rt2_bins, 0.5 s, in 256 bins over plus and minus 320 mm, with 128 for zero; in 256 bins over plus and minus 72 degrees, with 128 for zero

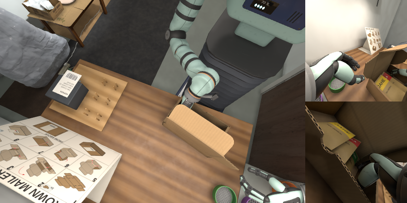R 430 -85 15, 2 -21 -98, 100 3 1, 54, tips 11 6 105, 16 73 105, 3 73 106. L 526 186 165, -24 -75 -61, -95 30 0, 23, tips 13 -22 104, 18 -57 105, 3 -58 105. Base. Camera 633 -72 662, -27 -20 -94, -56 83 -2

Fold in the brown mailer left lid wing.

0 128 128 128 128 128 128 76 129 128 128 128 128 128 128 128 128 129 126 126 128 128 128 181 128 128 128 128 128 128 128 128 128 128 128 128
